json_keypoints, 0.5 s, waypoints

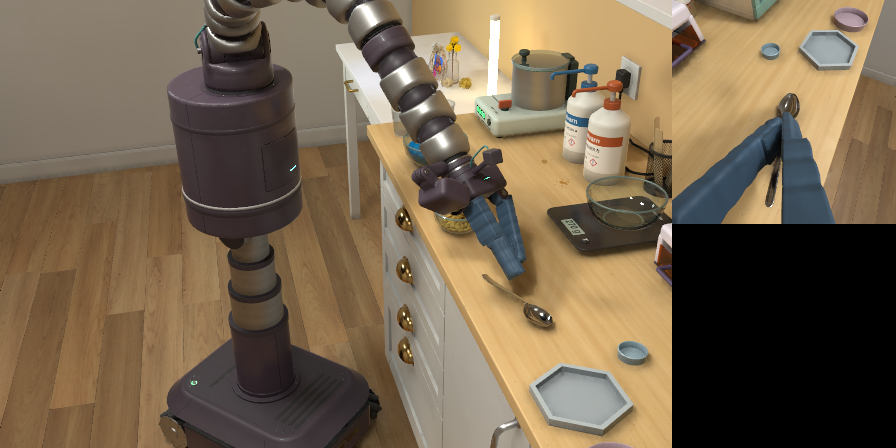R 813 -211 68, 70 -25 -67, -20 -97 15, 0. Camera 1255 -1300 831, -52 69 -50, 82 57 -5
{"arm": {"points": [729.3, -181.7, 148.9, 815.0, -201.6, 66.6, 810.9, -221.0, 69.5]}}

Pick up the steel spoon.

{"arm": {"points": [737.3, -179.0, 149.3, 832.9, -194.2, 74.4, 808.6, -234.9, 67.0]}}
